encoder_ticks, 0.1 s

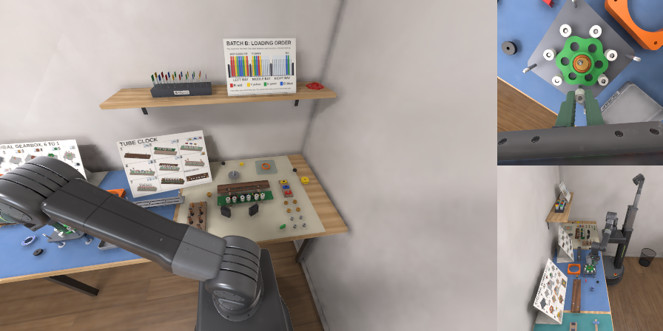R joints -71 66 40 0 74 27, 347 647 105, 0 -1 -100, 69 -72 0, 13. Torso joints 495. Base. Head -9 41. Camera -86 -9 723, 74 -11 -66, -15 -99 0
1237,2794,2507,2048,2893,2359,13,495,0,0,2048,1951,2519

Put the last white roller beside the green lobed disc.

1236,2797,2508,2048,2889,2359,0,495,0,0,2048,1951,2519
